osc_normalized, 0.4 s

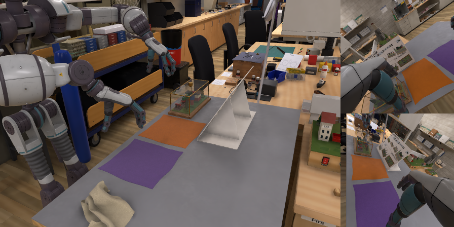R 611 -108 1046, 1 1 -100, 76 65 2, 110, tips 21 -8 153, 30 120 155, 6 124 154. L 522 357 1115, 0 0 -100, -100 5 0, 108, tips 22 7 153, 30 -118 157, 6 -124 155. Base. Camera 1164 -799 1506, -41 80 -44, 90 44 -3

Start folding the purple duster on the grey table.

[-0.101, -0.074, -0.134, -0.008, 0.011, -0.184, -0.54, 0.000, 0.051, 0.000, -0.001, -0.042, 0.001, 0.000, -0.044, 0.000, 0.006, -0.435, -0.126, 0.002, -0.001, -0.119, -0.73, 0.000, -0.025, -0.002, -0.002, -0.029, -0.005, 0.000, 0.041, 0.000, 0.000, 0.000, 0.000]
